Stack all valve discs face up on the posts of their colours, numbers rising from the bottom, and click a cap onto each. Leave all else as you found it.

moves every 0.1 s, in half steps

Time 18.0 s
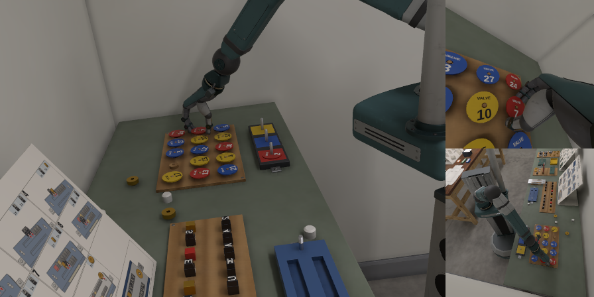C525 R468620548500600500414500552045t515516624i521576626m504575626e550507503

Ri500500499m500495500
Rt501504499i500498499m500500499
Rt501510499i499496499m500500499
R502496499t501513498i499493499m501498499
R500486500t501511499
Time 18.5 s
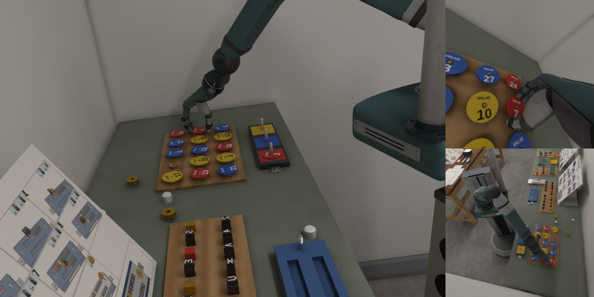C525 R468620548500600500414500552043t515517624i521576625m504575625e550507503

R502466499i500492499m500496499
R508448493t500510499
R527442472500498500500
R551452446500496500500
R567470429500494500500
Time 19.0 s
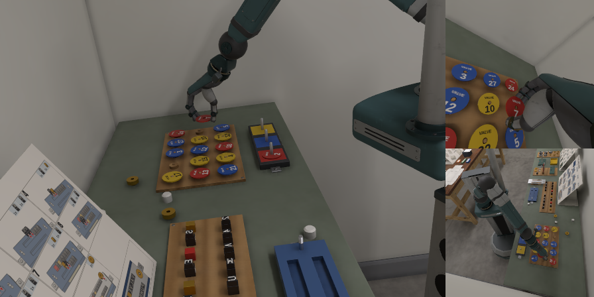C525 R475608540499600500413499550043t515517624i521575625m504574625e556497498

R575488422499494498500
R575500420499494498500
R576502417499492498500
R576500417499492498500
R576500417499492498500
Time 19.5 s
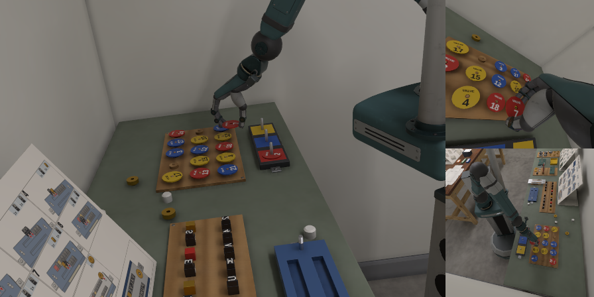C525 R494607519500600500410499544043t515517624i521575625m504574625e567484488

R574500418499490498500
R574502418499490498500
R574502418499488498500
R572504422500488500500
R555510436500490500500
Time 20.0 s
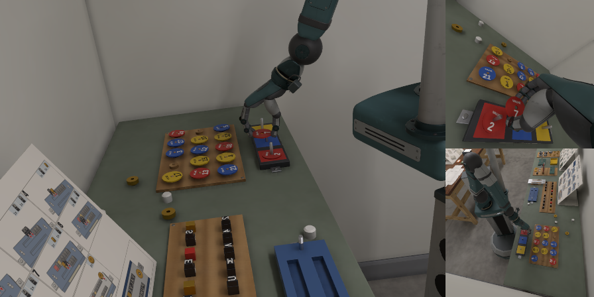C525 R514608499499600501406499535043t515517624i521575625m504574625e578477479

R537516457499494498500
R516514476
hold
R501500497500500500500
hold
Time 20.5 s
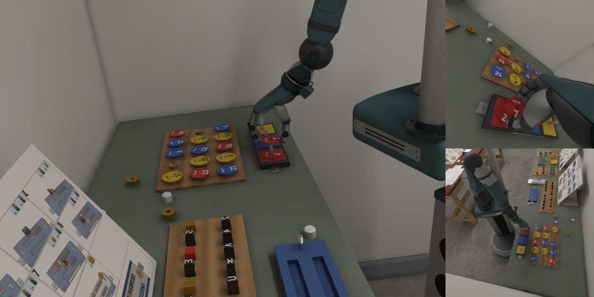C525 R517610495500600500406500533043t515517624i521575625m504574625e578476477

hold
R500502500
R498504501
R498510501
R500514500
R500524500
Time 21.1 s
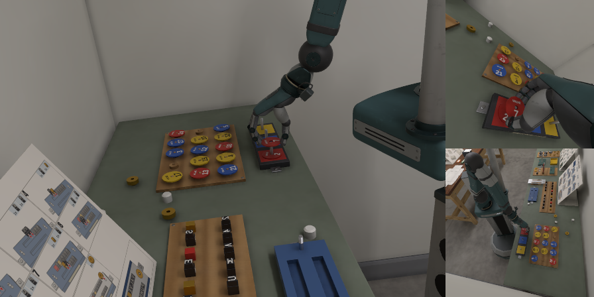C525 R517612495500600500406500533043t515517624i521575625m504574625e576477478

R500532500t501508499i500495500m500498500
R500532500t500503500i500498500m500499500
R500524500t500499500i500501500m500501500
R502512499t500497500i500503500m500503500
R502504499t500496500i500504500m500504500
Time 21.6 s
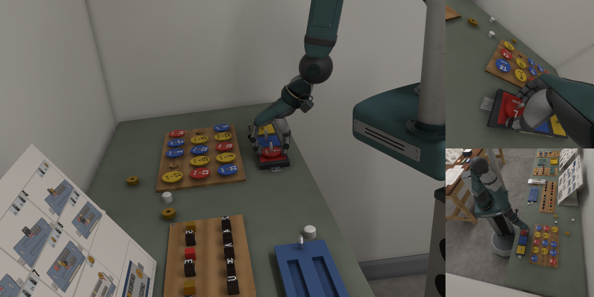C525 R517618495500600500406500533046t515515624i522577625m504576625e569481480

hold
Rm500503500
R500496500
R500472500
R492446498
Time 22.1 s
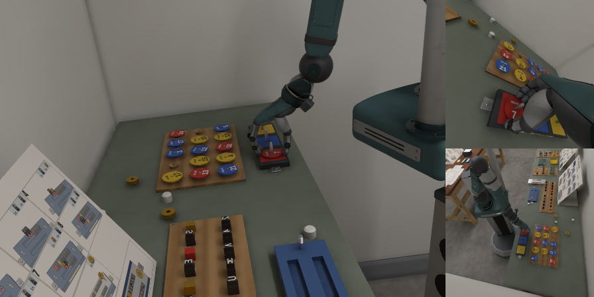C525 R517616495500600500406500533053t514512624i522580625m503580625e572480480

R461442486500494500500t500501500
R426454474500486500500
R400476467500484500500
R390490461500484500500t501500500m501500500
R389498459500484500500
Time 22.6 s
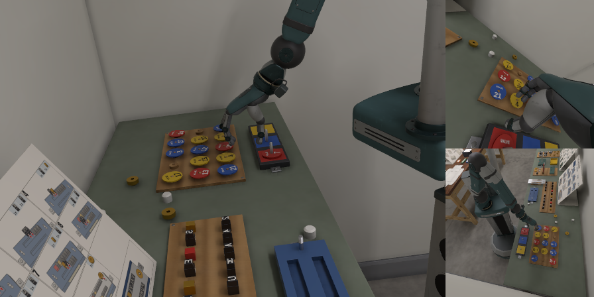C525 R498607489500600500403500523052t515513624i522580625m504580625e572479475

R391502458500486500500
R393514457498488501500
R400526462499490503500
R432546473
R466558486499496503500
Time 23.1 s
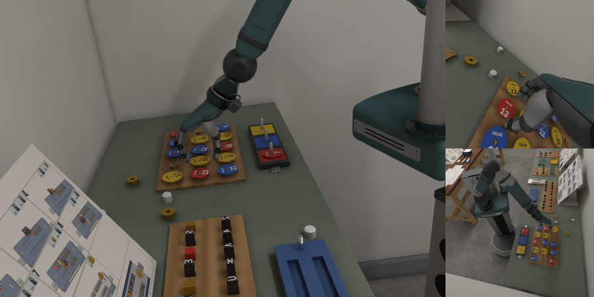C525 R472612480501600500401501513052t515513624i522580625m504580625e556490473

R490550495
R499530498
R502516499500500500500
R502510499
hold
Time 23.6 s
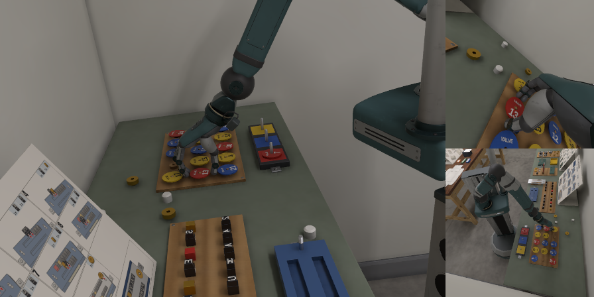C525 R471620480500600500401500512052t515513624i522580625m504580625e550495474

hold
hold
R501500502t500505500i500495500m500495500
R501502502
Rt500505500i500495500m500495500
Rt500499500i499500500m500495500
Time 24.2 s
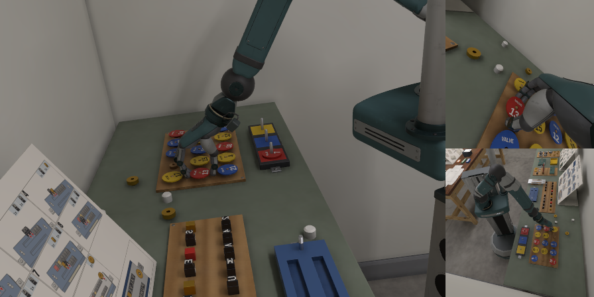C525 R471620480500600500401500512045t515516625i522576626m504576625e550495474

Rt500503500i499498500m500499500
Rt500508499i500495499m500499499
Rt500512498i500493499m500499499
Rm500498499
R500496500t501511498i500493499m500496499
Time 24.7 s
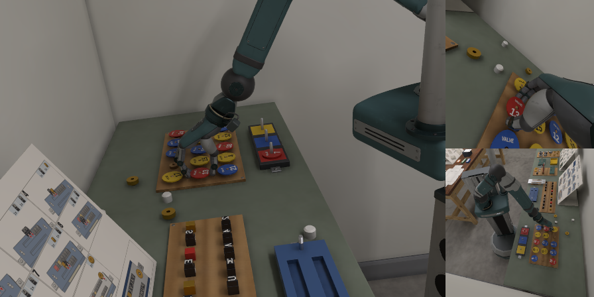C525 R471620480500600500401500512043t515517624i521575625m504576625e550495474

R500486500m500495499
R501466502t501510499
R509448504500502500500
R538444512500504500500
R568452524500506500500
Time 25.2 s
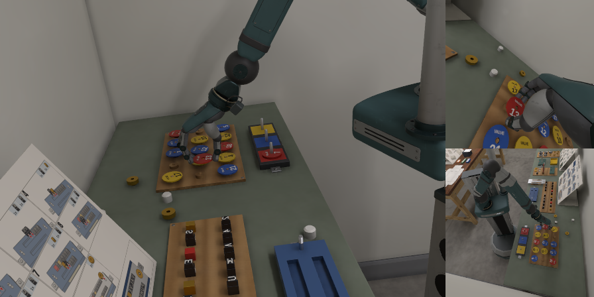C525 R476610481500600500401500514043t515517624i522575625m504575625e557489473

R591470531500510500500
R601488535500512500500
R602500537499512498500
R602502537501514497500
R603502539499514498500
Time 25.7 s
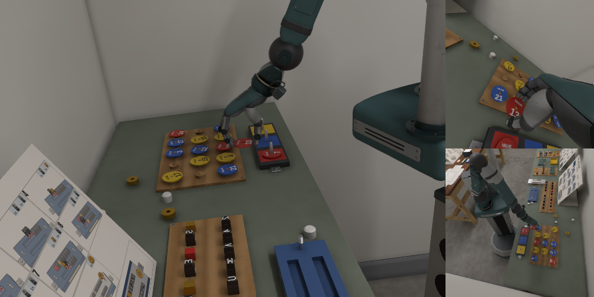C525 R502607490500600500403500525043t515517624i522575625m504575625e572479475

R599504536500514500500
R579510530500512500500
R553516522501510497500
R526514512
hold
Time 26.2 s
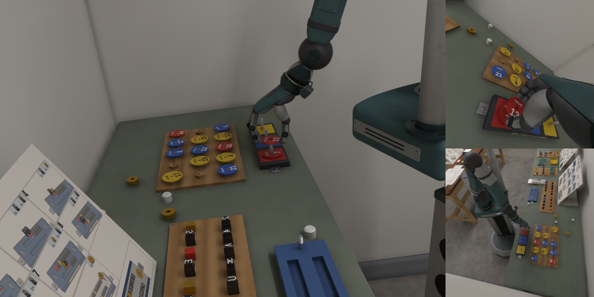C525 R517610494500600500406500533043t515517624i522575625m504575625e578476477

hold
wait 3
R500500500
R500504500
R499508498
R499514498
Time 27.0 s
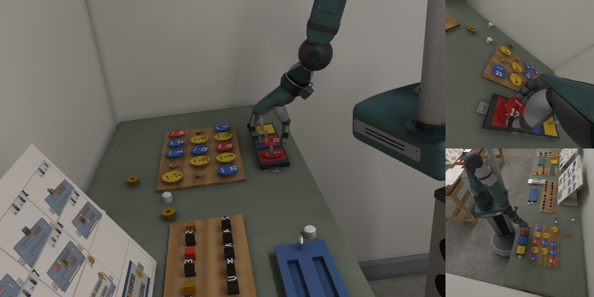C525 R517611495500600500406500533043t515517624i522575625m504575625e577477478

R500524500
R500532500t501508499i499495499m500497500
R500532500t500503500i500498500m500499500
R500524500t500499500i500501500m500501500
R502514499t500497500i500503500m500503500
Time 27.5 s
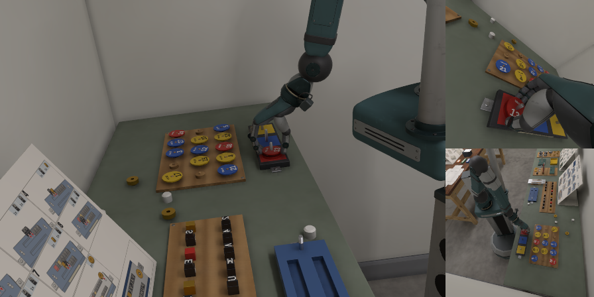C525 R517618495500600500406500533044t516516625i522575625m504576625e570481480

R502504499501500502500t500495500i500505500m500505500
hold
R500500500500500500500i500504500
Rt500499500i500502500
Rm500501500
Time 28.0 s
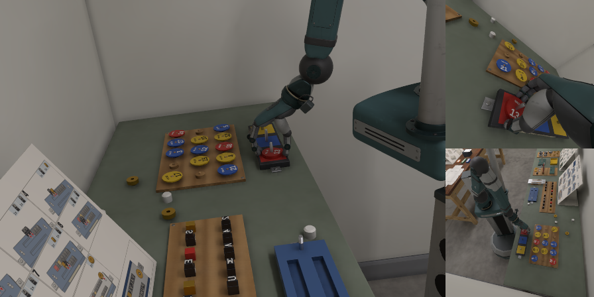C525 R517618495500600500406500533054t515512625i522581625m504581625e569481480

R500496500
R500472500
R494446506
R465440523500502500500
R434454545500506500500
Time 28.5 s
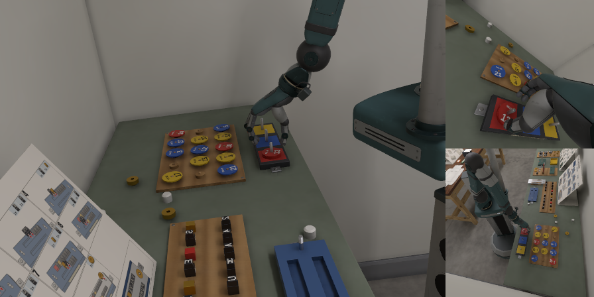C525 R514610496500600500406500533055t515511625i522581625m504581625e577477478

R410476559500506500500
R403494563500506500500
R405510564500506500500t500501500
R412526560500506500500
R441546542
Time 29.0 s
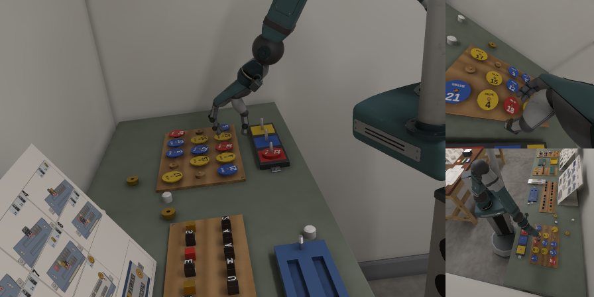C525 R490609512501600499408501539054t515512625i522581625m504581625e565485485

R473560521
R492548507
R498530501
R500516500
R502510499501500502500
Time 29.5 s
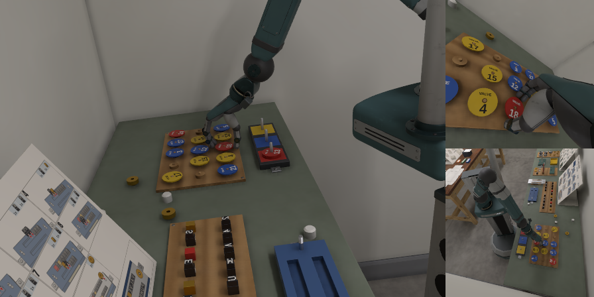C525 R486619515501600500408501539054t515512625i522581625m504581625e557492489

hold
hold
hold
R500502500t500505500i499495500m500495500
R500504500
Rt500505500i500495500m500495500
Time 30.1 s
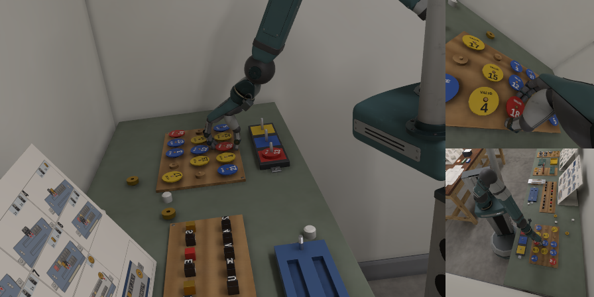C525 R486620515500600500408500539048t516515625i521578625m504578625e557492489

Rt500504500i500495500m500495500
Rt500499500i500499500m500495500
Rt500502500i500498500m500499500
Rt500507499i500496499m500499499
Rt500512498i500494499m500498499
R500496500
R500488500t501511498i500492499m500495499
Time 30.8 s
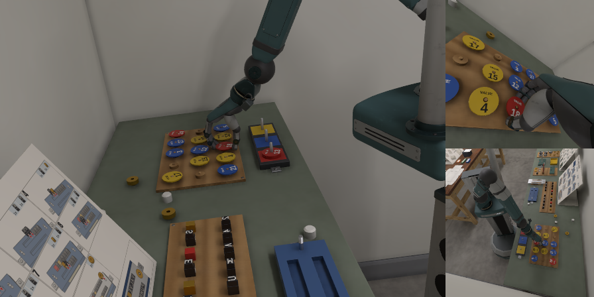C525 R486620515500600500408500539043t515518624i521576625m504576625e557492489

R502468499t501510499
R509448495i499492499
R533442480500498500500
R559450462
R578468451500496500500
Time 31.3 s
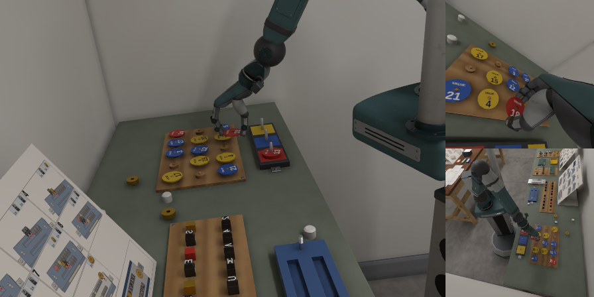C525 R495608509499600500407499538043t515517624i521575625m504575625e567483484

R588488445500496500500
R589500442499494498500
R585506444499494498500
R566512455499494498500
R545516470
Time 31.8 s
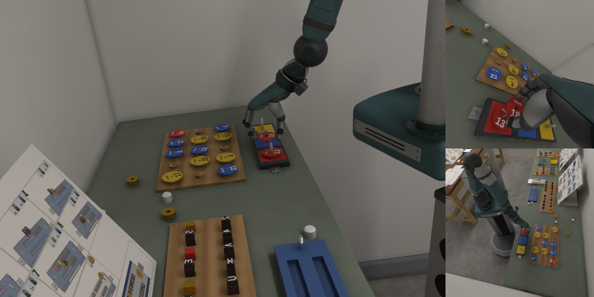C525 R515609496500600500406500533043t515517624i521575625m504575625e578476478

R521512485
hold
hold
hold
R499502498
R497504499
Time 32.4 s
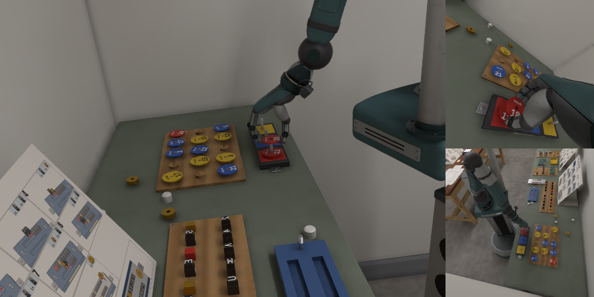C525 R517610495500600500406500533043t515517624i521575625m504575625e578476477

R498510501
R500514500
R500522500
R500530500t500509499i500495500m501497500
R500530500t500503500i500498500m500499500
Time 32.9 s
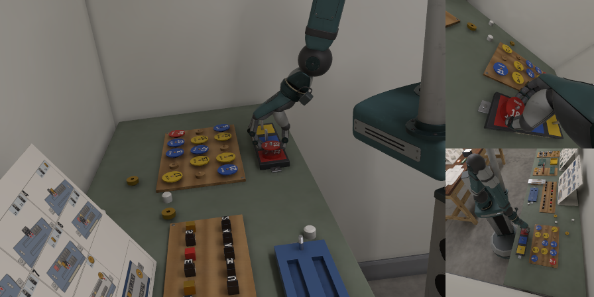C525 R516615495500600500406500533043t515517624i521575625m504575625e573479479

R500522500t500499500i500501500m500501500
R502512499t500497500i500503500m500503500
Rt500495500i500505500m500505500
Rt500495500i500505500m500506500
Rt500498500m500504500
